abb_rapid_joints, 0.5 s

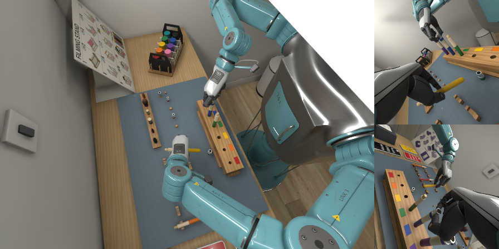R joints 113 42 -87 135 70 -68 57, 424 -57 153, 2 2 -100, 74 67 3, 3, tips 18 35 103, 19 61 105, 7 45 64. L joints 119 36 -120 82 -24 51 101, 553 105 98, -1 -19 -98, 7 98 -19, 2, tips 15 -34 125, 16 -58 126, 6 -44 65. Torso joints 193. Base. Camera 560 313 717, -5 -45 -89, -99 11 0
T_ROB_R: MoveAbsJ [112.8,42.2,-87.0,135.2,70.0,-68.3,57.2], vmax, fine, tool0;
T_ROB_R: g_MoveTo 3.2;
T_ROB_R: Set_thumb [18.2,34.5,103.5];
T_ROB_R: Set_index [19.0,60.5,105.1];
T_ROB_R: Set_middle [6.7,44.9,64.1];
T_ROB_L: MoveAbsJ [119.2,35.7,-119.6,82.2,-23.8,51.0,101.2], vmax, fine, tool0;
T_ROB_L: g_MoveTo 1.6;
T_ROB_L: Set_thumb [15.1,-34.3,124.6];
T_ROB_L: Set_index [15.8,-58.3,126.0];
T_ROB_L: Set_middle [6.5,-43.5,65.0];
Set_torso [192.8];
Set_base [0.0,0.0,0.0];

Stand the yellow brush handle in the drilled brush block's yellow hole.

T_ROB_R: MoveAbsJ [114.3,41.3,-85.7,134.1,73.7,-69.9,56.2], vmax, fine, tool0;
T_ROB_R: g_MoveTo 4.8;
T_ROB_R: Set_thumb [18.1,33.0,104.5];
T_ROB_R: Set_index [18.8,61.7,105.8];
T_ROB_R: Set_middle [6.7,45.0,64.0];
T_ROB_L: MoveAbsJ [116.7,46.7,-112.3,98.5,-26.9,44.0,84.2], vmax, fine, tool0;
T_ROB_L: g_MoveTo 0.0;
T_ROB_L: Set_thumb [16.4,-41.5,122.5];
T_ROB_L: Set_index [17.0,-50.7,123.9];
T_ROB_L: Set_middle [6.4,-43.5,64.8];
Set_base [-0.1,0.1,0.0];
